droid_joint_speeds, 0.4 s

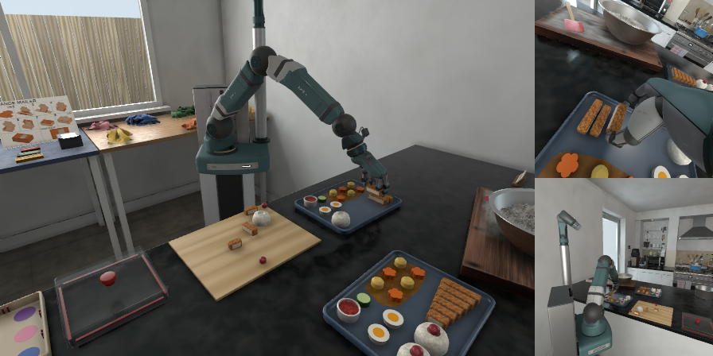R joints -54 35 93 18 31, 417 536 70, -24 21 -95, 87 48 -11, 37, tips 15 10 124, 15 81 125, 7 43 69. Torso joints 640. Base. Camera 1297 139 523, -91 4 -42, 5 100 -1

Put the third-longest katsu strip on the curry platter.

[-0.01, 0.01, -0.02, 0.01, 0.01, 0.76, 0.000, 0.000, 0.000, 0.000, 0.000, 0.000, 0.000, 0.000, 0.000, 0.000, 0.000, 0.000, 0.000]
